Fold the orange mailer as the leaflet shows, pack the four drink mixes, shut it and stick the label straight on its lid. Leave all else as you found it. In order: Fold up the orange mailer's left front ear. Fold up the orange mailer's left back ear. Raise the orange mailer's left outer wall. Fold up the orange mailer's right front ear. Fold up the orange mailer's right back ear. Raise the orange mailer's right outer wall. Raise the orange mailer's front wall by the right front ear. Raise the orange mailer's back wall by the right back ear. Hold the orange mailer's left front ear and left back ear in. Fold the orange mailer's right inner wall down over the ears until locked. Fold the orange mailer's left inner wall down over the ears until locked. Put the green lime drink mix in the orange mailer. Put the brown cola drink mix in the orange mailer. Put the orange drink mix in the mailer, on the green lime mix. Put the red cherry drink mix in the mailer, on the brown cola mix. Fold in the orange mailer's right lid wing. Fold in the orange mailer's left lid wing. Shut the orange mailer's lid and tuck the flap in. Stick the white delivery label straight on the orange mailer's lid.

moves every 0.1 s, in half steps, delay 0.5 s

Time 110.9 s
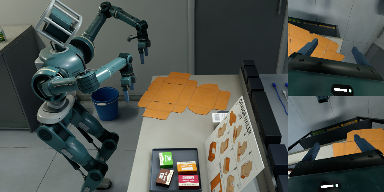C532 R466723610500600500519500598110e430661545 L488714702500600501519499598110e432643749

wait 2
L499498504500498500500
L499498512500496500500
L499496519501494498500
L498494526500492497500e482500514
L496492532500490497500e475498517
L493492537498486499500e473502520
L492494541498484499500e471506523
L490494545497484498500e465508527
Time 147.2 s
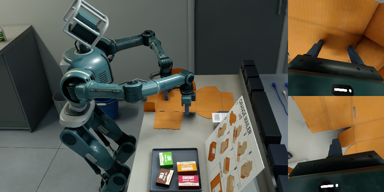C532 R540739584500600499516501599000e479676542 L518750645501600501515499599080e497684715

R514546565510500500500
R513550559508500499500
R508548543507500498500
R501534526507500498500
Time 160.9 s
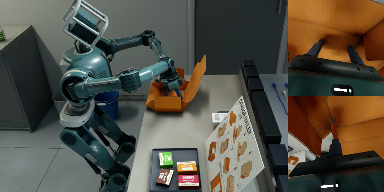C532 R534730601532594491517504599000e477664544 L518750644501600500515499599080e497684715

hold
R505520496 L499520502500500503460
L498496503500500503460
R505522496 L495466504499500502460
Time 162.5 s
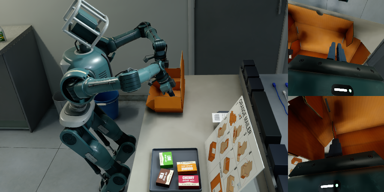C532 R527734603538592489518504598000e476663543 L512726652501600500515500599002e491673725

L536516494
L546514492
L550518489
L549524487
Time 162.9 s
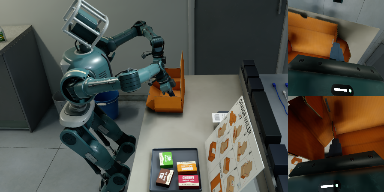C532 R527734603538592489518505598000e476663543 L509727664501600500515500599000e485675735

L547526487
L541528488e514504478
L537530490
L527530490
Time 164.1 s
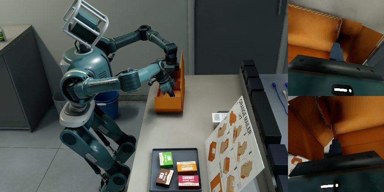C532 R527734603538592489518505598000e476663543 L528737660501600500515500599000e492679726

hold
R502490501504498505535
R497476500508498509500
R491468498515496516500
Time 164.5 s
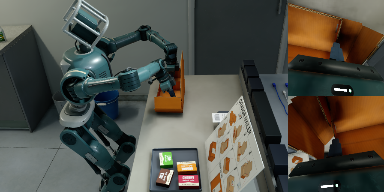C532 R527731603538592489518505598000e476662543 L528737660501600500515500599000e492679726

R487466498521494523500
R488462496527492525500
R488458493528492523500e479504465
R491450481531494512500
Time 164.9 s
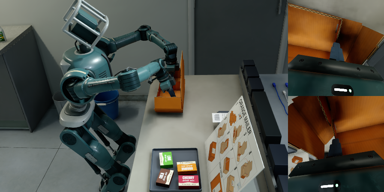C532 R527730603536593490517504598000e475662542 L528737660501600500515500599000e492679726

R494444468533494502500
R493460448534496498500
R493486432532496496500
R492512420531496495500
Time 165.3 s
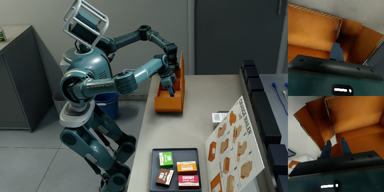C532 R524722602523597505514492599035e472662536 L528737660501600500515500599000e492679726

R492532417530494497500
R494558434528494496500e436554448
R498580459528496496500e452554464
R502592484521498498500e474552481
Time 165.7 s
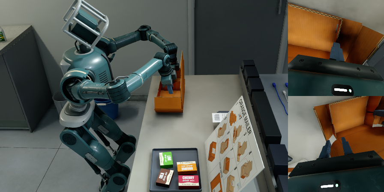C532 R522711596518594528510469595035e463665523 L528737660501600500515500599000e492679726

R504594498513498499500e490542493
R506588509
R507578518
R508542536
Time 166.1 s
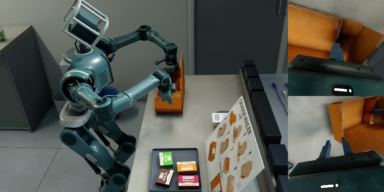C532 R520717580520585549505449586035e449677509 L528737660501600500515500599000e492679726

R509504549
R511470550
R510454544
R510454547
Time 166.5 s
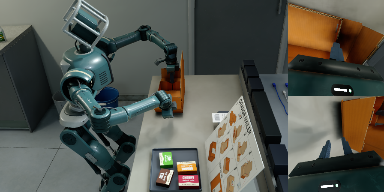C532 R520736579520578559503439580035e446686507 L528737660501600500515500599000e492679726

R511468555e532474524
R509488559496502499500e538476530
R506504556490502497500
R502514541481504496500 L503520500
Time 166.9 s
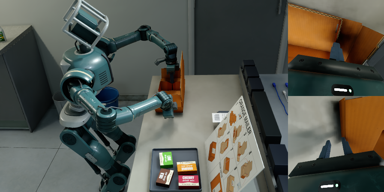C532 R521738587520579559503440580035e451687510 L528737660501600500515500599000e492679726

R503520527472506491500
R503526517467508488500
R503528510466508485500
R502530504466508485500 L503522502500500503500
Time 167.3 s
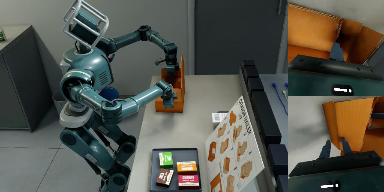C532 R522731598520579557504441581034e458682515 L528737660501600500515500599000e492679726

R502532501466510485500
R503530500466512485500
R504532498467512484500
R505530494469512482500
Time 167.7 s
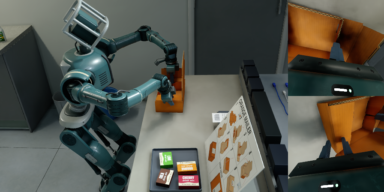C532 R523733604528587541504456590035e464676521 L528737660501600500515500599000e492680726

R504528491470512480500
R503522490475512484500
R501518486482510487500
R502512487489506492500
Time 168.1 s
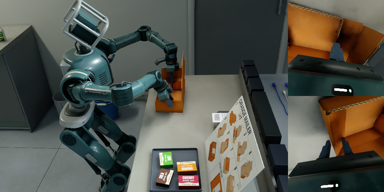C532 R522738605541589518506477597035e469670529 L528737660501600499515501599000e492680726

hold
hold
R503510492498502503474
hold
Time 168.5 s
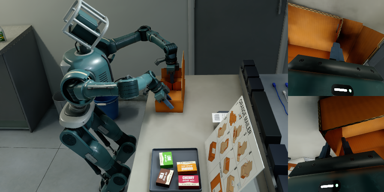C532 R523742604554584497512495599035e475668538 L528737660501600499515501599000e492680726

hold
hold
hold
hold
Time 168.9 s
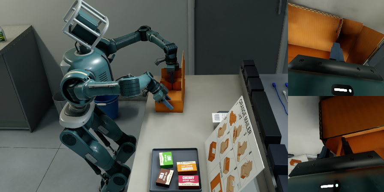C532 R523742603558581493514499599035e476668540 L528737660501600499515501599000e492680726

hold
hold
hold
hold
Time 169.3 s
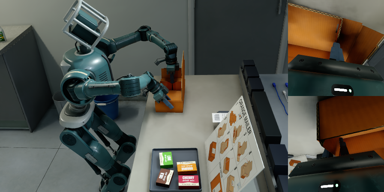C532 R523742604558581493514499599021e476668540 L528737660501600499515501599000e492680726

hold
hold
R503502500500500500500
hold
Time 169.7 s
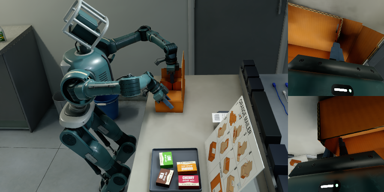C532 R523742604558581492514499599018e476668540 L528737660501600499515501599000e492680726

hold
hold
R503502500500500500510
R503502500500500500506
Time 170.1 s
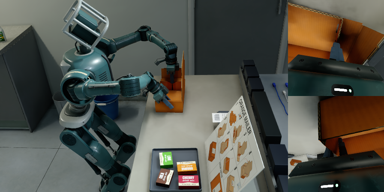C532 R523742603558581492515499599016e476668540 L528737660501600499515501599000e492680726

R503504500
hold
hold
R502510494500500503500
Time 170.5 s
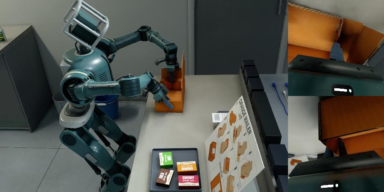C532 R523742603558581492515499599015e476668540 L528737660501600499515501599000e492680726

R502518491498500503500
R499528492
R500534493
R500524493
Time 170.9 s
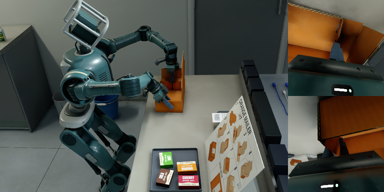C532 R523742604558581492515499599022e476668540 L528737660501600499515501599000e492680726

R500508493
R500500493
R500494493
hold
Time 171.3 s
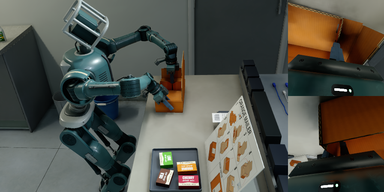C532 R522744603558581492514499599022e476669540 L528737660501600499515501599000e492680726

hold
hold
R500500493499502502488
hold
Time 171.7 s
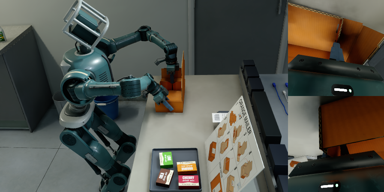C532 R522745603557582492514499599022e476670540 L528737660501600499515501599000e492680726

hold
hold
R503500492
R503500492497500500494
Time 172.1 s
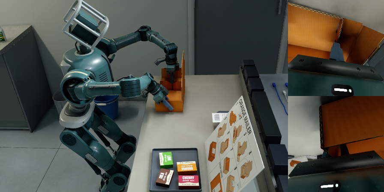C532 R522744603557582492514499599022e476670540 L528737660501600499515501599000e492680726

R504502491
R503506490497502500500
R503512490
R503522490
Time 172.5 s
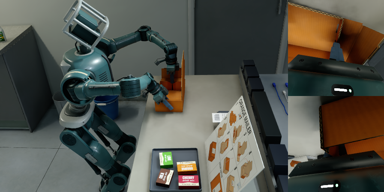C532 R522744603557582492515499599015e476669540 L528737660501600499515501599000e492680726

R503530490
R503542490
R503552490496502502496 L502520504
R503556490498500503508 L500506503
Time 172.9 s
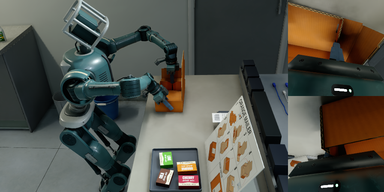C532 R522745603557582492515500599013e476670540 L528737660501600499515501599000e492680726

R503556490 L500490503
L500474503
L501462498
L501476498
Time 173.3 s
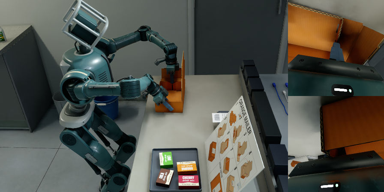C532 R522746602557581491515500599011e477671540 L528737660501600499515501599000e492680726

L504492498
R507544490
hold
hold
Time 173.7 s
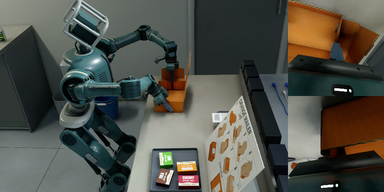C532 R521747602554584492516500599011e477671540 L527733660500600500515500599000e491679726

hold
L507504498
L510506497
hold
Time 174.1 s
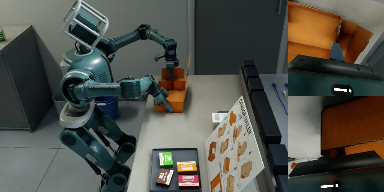C532 R521747603554584492516500599011e477671540 L527731660500600500515500599000e491677726

L507504500
hold
L506502499
R507544490
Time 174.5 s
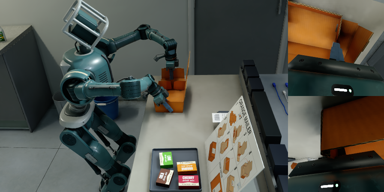C532 R521747603554584492516500599011e477671540 L527731660500600500515500599000e491677726

R507546490
R507550490
hold
hold
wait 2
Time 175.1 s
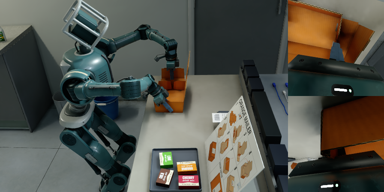C532 R521747603554584492516500599011e477671540 L528731660500600500515500599000e492678725

hold
R508542489496500492500
R507534488
R507526488494502491500
R507520488
R508522486
R506528485
R505536484
R506544482
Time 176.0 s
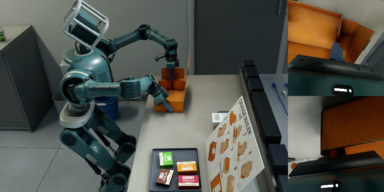C532 R521748603553584492516500599011e476671540 L528731660500600500515500599000e492678725

R504548481
hold
R504548481
hold
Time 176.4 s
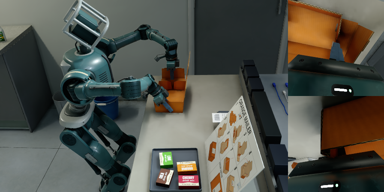C532 R522747602554584491516500599011e476671540 L528731660500600500515500599000e491677725

hold
R506542482495500494504
R506534485
R508524489
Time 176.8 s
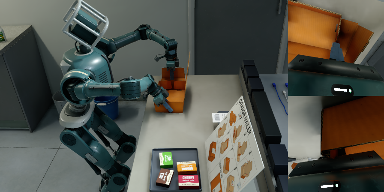C532 R522747602554584492516499599011e476672539 L528731660500600500515500599000e492677725

R509514492
R509506494498498493500
R510500497
R510498497
R506502499498500493504
hold
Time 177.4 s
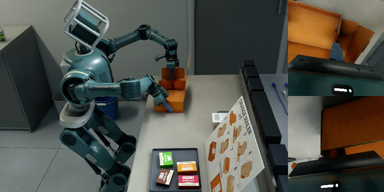C532 R521747602554584491516500599010e476671540 L528731660500600500515500599000e492678725

hold
hold
hold
hold
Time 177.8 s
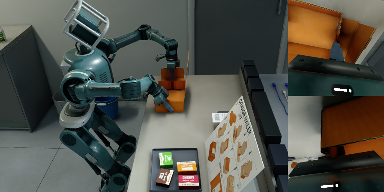C532 R522747602555583492515500599009e476671539 L528731660500600500515500599000e492678725

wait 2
R504512498
R504520495
R503532492
R502542491e507518508
R501546488496502492500
R499550487
hold
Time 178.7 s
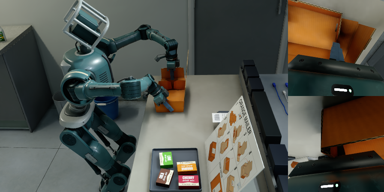C532 R522746602555583491515500599009e476671539 L528731660500600500515500599000e492677725

hold
hold
hold
hold
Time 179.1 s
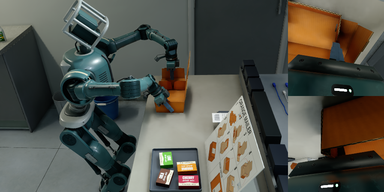C532 R522747602554584492516500599009e476671540 L528731660500600500515500599000e492678725

hold
hold
hold
hold
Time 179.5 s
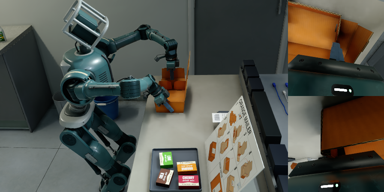C532 R522747602554584492516499599009e476671540 L528731660500600500515500599000e492678725

hold
hold
hold
hold
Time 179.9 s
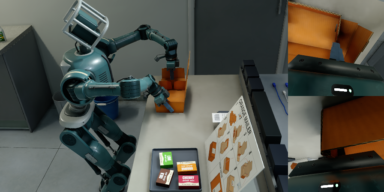C532 R522747602554584492516499599009e476671540 L528731660500600500515500599000e492678725

hold
R504504498500500500500
hold
hold
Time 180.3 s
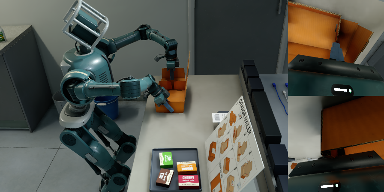C532 R522747602554584492516499599009e476671540 L528731660500600500515500599000e492678725

R500504500
hold
R500502500500500500500
hold
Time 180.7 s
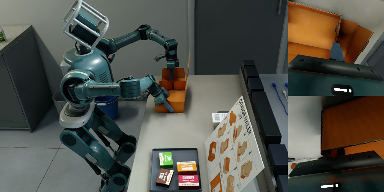C532 R522747602553585492516499599009e476671539 L528731660500600500515500599000e491678725

hold
hold
R500504500500500500510
R501522496498500496500
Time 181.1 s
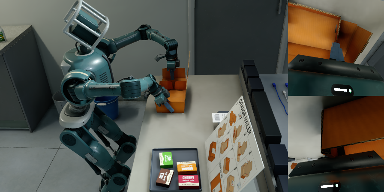C532 R523747601553584492516500599009e476670539 L528731660500600500515500599000e491678725

R496544492497500490500
R494550491496500492500
R492552491
R492552491495500496491
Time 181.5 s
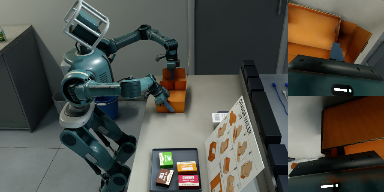C532 R523747601553584491516500599009e476670540 L528731660500600500515500599000e491678725

hold
hold
hold
hold
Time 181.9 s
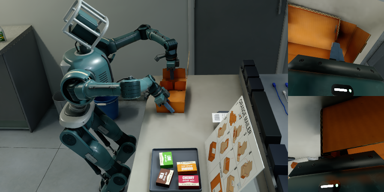C532 R523747601555583491516499599019e476671540 L528731660500600500515500599000e492677725

hold
R499544492494500488503 L510484497495500496535
R500542493 L518466496490500493500
R505538494495498489500 L528452496482502487500
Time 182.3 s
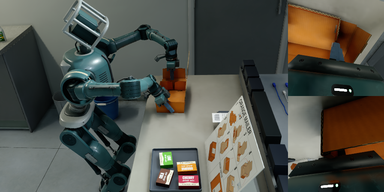C532 R523748601553585492516499599010e476671539 L528731660500600500515500599000e492678725

R508534493 L536446499473502485500
R510532493 L533438519467502491500
R510530493 L525436541464504498500
R510532493495500489500 L519456561465506504500
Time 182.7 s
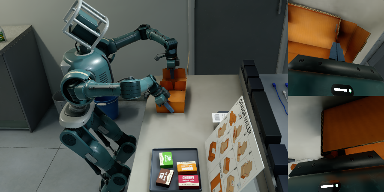C532 R523748601552585492516499599013e476671539 L529729660502600498515502599005e491677726

L520482574466506505500
L520510584468504506500
L520532584469504505500e451530551
L517560565469504505500
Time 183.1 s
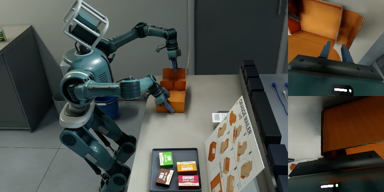C532 R523748602553584492515499599013e476671539 L534716662510597478517520596035e487677732

L514580538472504504500
L509592512479504505500
L505594494488502503500
R509532492 L503590480
